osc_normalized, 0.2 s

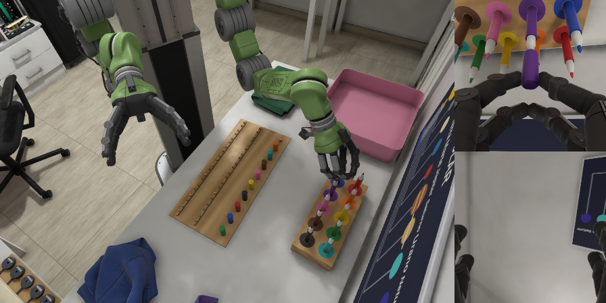R 535 -192 1184, 97 -11 -21, 9 99 -10, 126, tips 18 -74 147, 18 74 147, -18 74 147, -18 -74 147. L 663 239 944, 55 21 -81, -36 93 -1, 11, tips 18 13 146, 18 -14 146, -18 -7 143, -18 4 143. Base. Camera 942 -183 1634, -57 21 -80, 43 90 -7

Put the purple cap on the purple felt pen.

[0.000, 0.000, 0.000, 0.000, 0.000, 0.000, -1.00, 0.000, 0.000, 0.000, 0.000, 0.000, 0.000, 0.000, 0.000, 0.000, 0.000, 0.000, 0.000, 0.000, 0.004, -0.078, 0.000, 0.000, 0.000, 1.00, 0.000, 0.066, 0.029, 0.000, -0.085, 0.037, 0.000, -0.046, 0.023, 0.000, 0.045, 0.029, 0.000, 0.000, 0.000]
